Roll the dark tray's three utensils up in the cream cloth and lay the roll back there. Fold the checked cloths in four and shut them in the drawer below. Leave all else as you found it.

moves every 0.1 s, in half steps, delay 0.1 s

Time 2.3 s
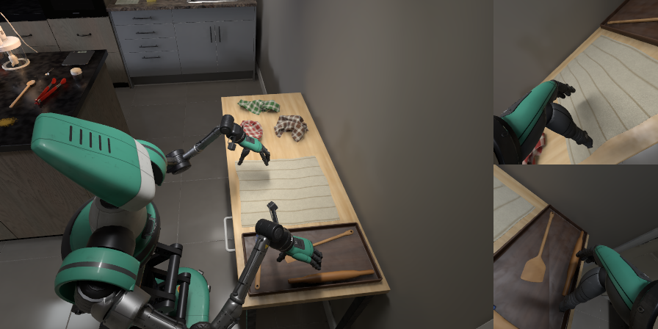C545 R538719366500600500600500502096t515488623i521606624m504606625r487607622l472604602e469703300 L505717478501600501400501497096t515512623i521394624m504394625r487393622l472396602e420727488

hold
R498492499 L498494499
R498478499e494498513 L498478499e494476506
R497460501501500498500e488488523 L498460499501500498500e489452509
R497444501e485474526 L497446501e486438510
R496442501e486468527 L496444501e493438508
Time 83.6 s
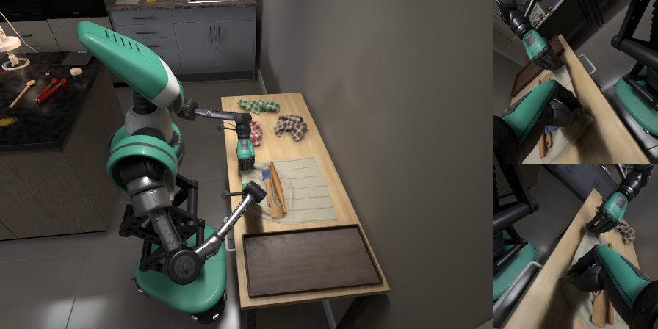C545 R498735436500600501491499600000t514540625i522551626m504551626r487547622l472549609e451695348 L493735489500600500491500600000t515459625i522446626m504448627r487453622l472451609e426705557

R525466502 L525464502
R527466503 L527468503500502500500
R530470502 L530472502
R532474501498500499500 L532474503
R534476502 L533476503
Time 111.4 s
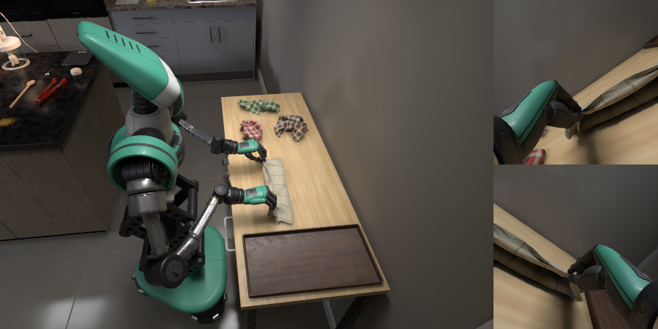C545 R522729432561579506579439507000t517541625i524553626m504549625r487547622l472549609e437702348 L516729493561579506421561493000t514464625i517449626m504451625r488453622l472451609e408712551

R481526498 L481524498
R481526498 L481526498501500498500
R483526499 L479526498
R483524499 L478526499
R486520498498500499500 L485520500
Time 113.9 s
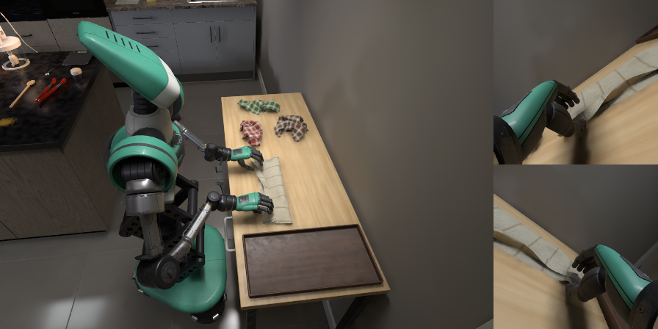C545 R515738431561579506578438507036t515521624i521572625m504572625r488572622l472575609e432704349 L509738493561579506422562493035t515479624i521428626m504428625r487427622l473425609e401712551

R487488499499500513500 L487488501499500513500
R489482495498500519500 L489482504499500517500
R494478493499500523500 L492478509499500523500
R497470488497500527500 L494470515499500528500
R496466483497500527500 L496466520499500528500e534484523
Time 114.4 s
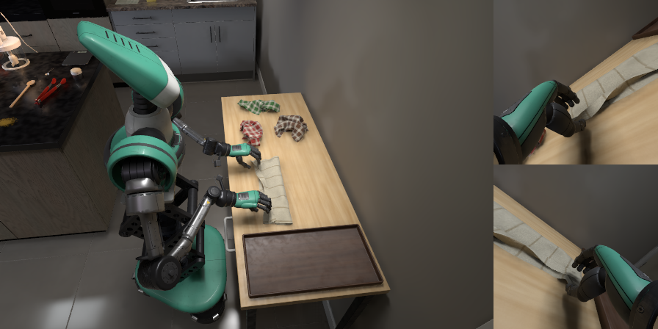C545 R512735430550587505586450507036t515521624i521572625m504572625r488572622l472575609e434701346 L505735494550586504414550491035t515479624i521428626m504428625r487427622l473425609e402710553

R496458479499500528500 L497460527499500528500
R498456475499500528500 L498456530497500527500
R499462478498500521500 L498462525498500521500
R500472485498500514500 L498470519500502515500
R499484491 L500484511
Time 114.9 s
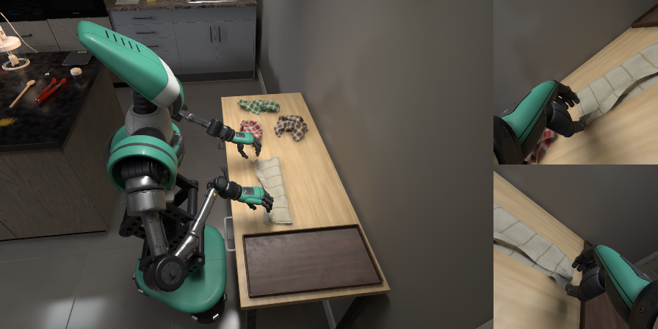C545 R511726425529596503595471508036t515521624i521572625m504572625r488572622l472575609e440694342 L503726500529596502405529490035t515479624i521428626m504428625r487427622l473425609e410706559

hold
hold
hold
hold
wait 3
R508504508500496504500t500505500i500497500m500496500r500495500l500496500 L503502493500502504500t500495500i500506500m500505500r500505500l500505500
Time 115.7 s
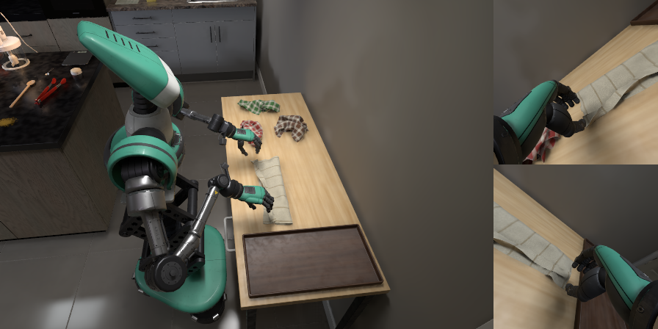C545 R511724424526597502596474508036t515521624i521572625m504572625r488572622l472575609e441693342 L503724501526596503404526491035t515479624i521428626m504428625r487427622l473425609e412705560

R516508518499492508500 L508506486501508509500
R525512528497486512500t500505500i500497500m500496500r500495500l500495500 L515512480500512511500t500495500i500507500m500505500r500505500l500505500
R529514534496484514500t500504500i500497500m500496500r500495500l500495500 L518516477501516513500t500496500i500507500m500505500r500505500l500505500
R529516534497482516500t500504500i500497500m500496500r500495500l500495500 L519518476500518515500t500496500i500507500m500505500r500505500l500505500
R525516533497484516500t500504500i500497500m500496500r500495500l500495500 L517518477501518518500t500496500i500507499m500505500r500505500l500505500
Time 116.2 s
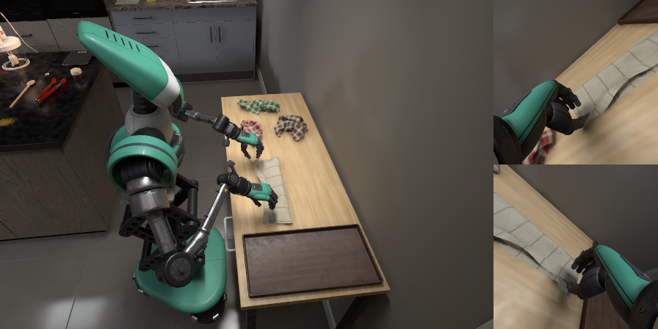C545 R515727430517599502597483518025t515527624i521568625m504567625r488565622l472568609e446696347 L506727497517598501402517500021t515472624i521437626m504435625r487434622l472432609e417707558

R522516529498484514500t500504500i500497500m500496500r500495500l500494500 L513520480500516515500t500496500i500507499m500505500r500505500l500505500
R519516526498482514500t500504500i500497500m500496500r500495500l500494500 L512520483500516515500t500496500i500506500m500505500r500505500l500505500
R517518522498482514500t500504500i500497500m500496500r500495500l500494500 L511522485500516515500t499496500m500505500r500505500l500505500
R513520521496484514500t500504500i500497500m500496500r500495500l500494500 L509522489500516515500t499496500i500505500m500505500r500505500l500505500
R510520517498488510500t500504500i500497500m500496500r500495500l500494500 L508522491501512509500t500496500m500505500r500505500l500505500
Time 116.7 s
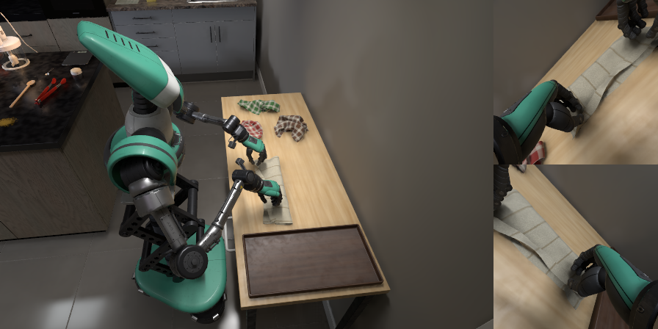C545 R520731437503600501594497533014t515533624i521564625m505561625r488558622l472560609e454699354 L509732492503600500401503515007t515467624i521446626m504442625r487442622l472440609e425708555

R507520514498492504500t500504500i500497500m499496500r500495500l500494500 L506524492500508504500t500495500m500505500r500505500l500505500
R504522511500496500500t500504500i500497500m499496500r500495500e505502504 L503524493500506500500t500495500i500502500m500505500r500505500l500505500
R501522509500496500500t500504500i500497500m500496500r500497500 L500524496500504500500t500495500
R502518505t500504500i500497500m500495500 L501520498t500495500
R500512504t500504500i500496500m500495500 L501514498500502500500t500496499i500504499m500502500r500505500l500504500
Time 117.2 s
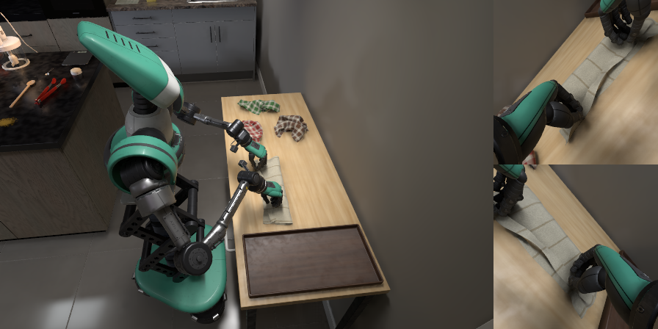C545 R521737440499600500592501539004t515538624i521560625m504555625r488551622l472553610e457700357 L510738491500600500402500521000t515461625i521449626m504449626r487448622l472447609e426708554

Rt499504500 L501508498t501489496i500509497m500504498l500504500
R500502500i500496500 Lt502482492i499513495m501506497
Ri500496500 Lt503478491i498514494m501506497
Rt500501500i500496500
hold
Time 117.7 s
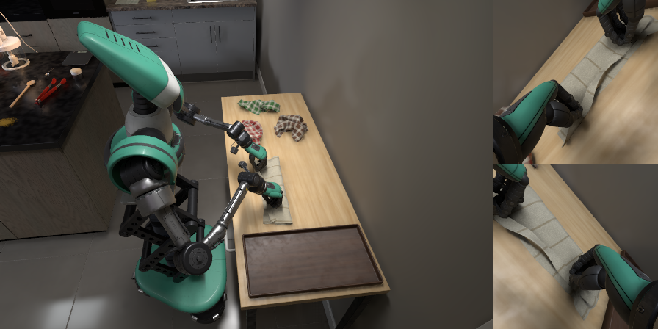C545 R521738440499600500592501539000t515542625i521554625m504551625r488551622l472553609e456700357 L510740490500600500402500522000t514457624i519450625m504452625r487453622l472451609e426709553

R500500500t501506498i500498499m500498499 L499500502
Rt501506498 L499502502
R500502500
R500502500 L500502500
R500504500500498500500m501499500 L500502500
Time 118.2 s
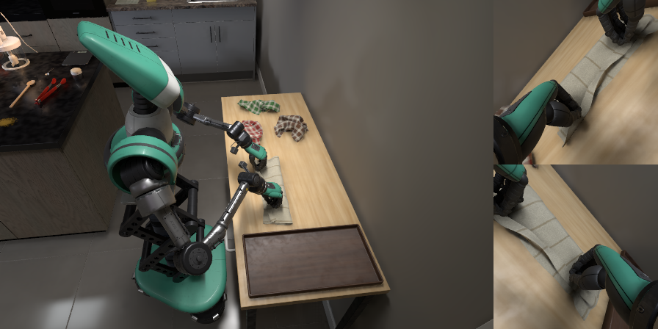C545 R521739440499600500592501539000t515544624i521554625m503550625r488551622l472553609e456700357 L510740491500600500402500522000t513457624i517449626m504452625r487453622l472451609e426709553

Rt501510496i500495498m501497499r500496500l500496500
R500502500t502517493i499491497m501495498 L500502500
R498502499t502521491i499489496m500494497 L500504500
hold
R500502500 L498502499
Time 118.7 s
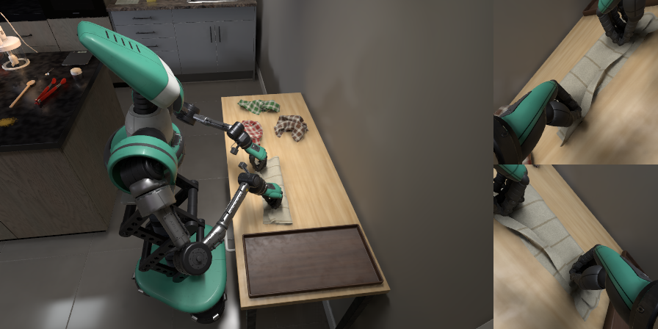C545 R521739440499600500592501540000t515547623i521554626m504549625r488547622l472549610e456700357 L510741491500600500402500522000t513457624i517449626m504451625r487453622l472451609e426709553

R500502500 L500502500
R500504500i499488495 L500502500
L500502500
R500502500
R499502502 L500502500
L500502500
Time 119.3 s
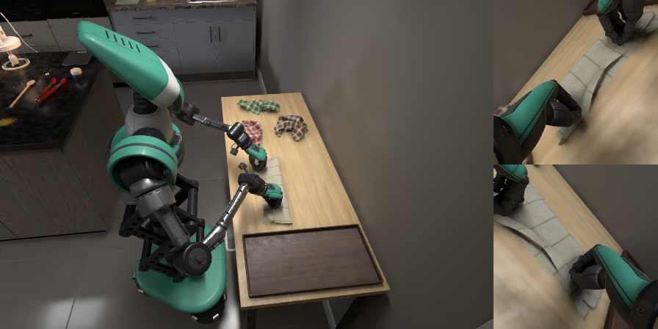C545 R521740440499600500592501540000t515547623i521554626m503549625r488547622l472549609e456701357 L510742491500600500402500522000t513457624i517449626m504451625r487453622l472451609e425709553

R500502500 L500504500
hold
L500502500
R500502500 L500502500
hold
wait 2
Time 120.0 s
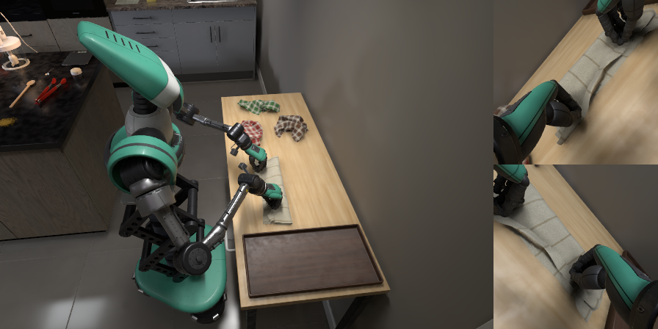C545 R521740440499600500592501540000t515547623i521554625m503549625r488547622l472549609e456701357 L510743490500600500402500522000t513457624i517449626m504452625r487453622l472451609e425709553

hold
R498502499
R492506499 L498502499
R487506499 L496502500
R487504499
R487502499 L496500500
R487502499 L494502499
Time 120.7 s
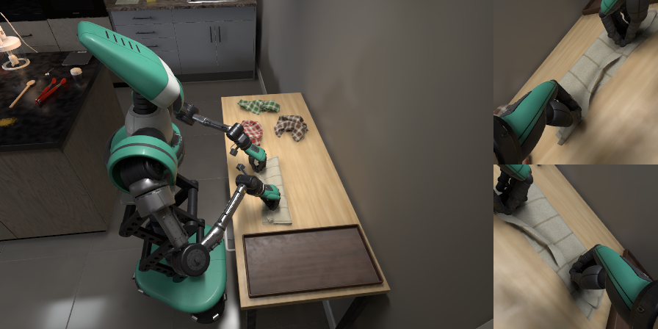C545 R519741440499600500592501540000t515547623i521555626m503549625r488547622l472549609e455701356 L510743490500600500402500522000t513457624i517449626m504452625r487453622l472451609e425709553

R487504501 L494502499
R485504500 L494502499
R486502498 L493502501
R487502499 L491500501
R487502499 L491502501
